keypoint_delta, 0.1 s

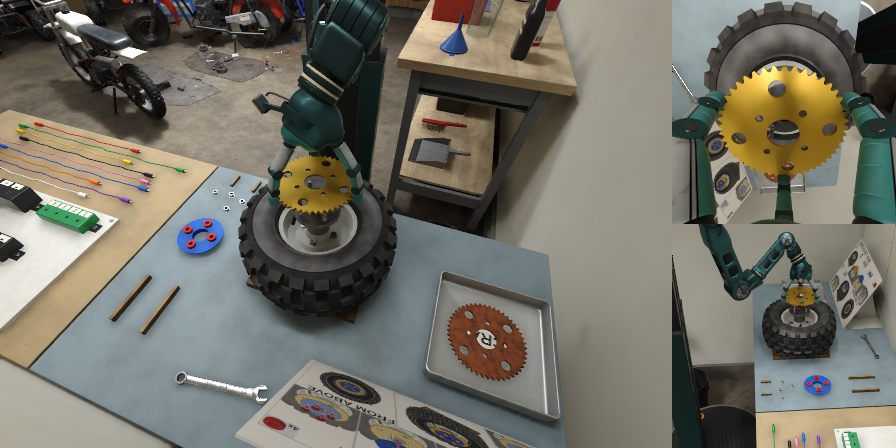R -32 367 403, -1 100 -1, 83 1 55, 142, tips 0 -81 153, 68 39 153, -69 40 153. Base. Camera 615, 1 77 64, 100 -1 0

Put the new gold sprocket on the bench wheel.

R501506501514500508489499492t501525504i466484503m539485503 B500500500
